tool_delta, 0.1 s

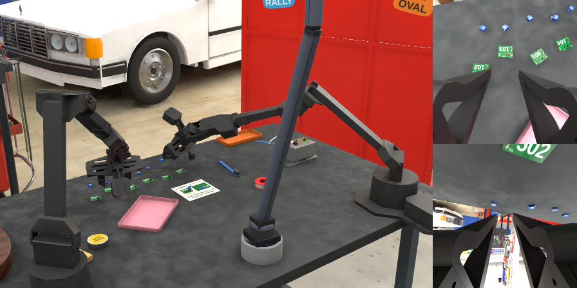R -168 739 1741, -65 61 45, -48 13 -87, 22. L -304 733 1510, -20 84 51, 94 2 33, 39. Camera 783, 0 38 93, 100 1 0

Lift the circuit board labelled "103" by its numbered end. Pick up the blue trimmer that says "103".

R501490513502501507500 L507500517500499499501
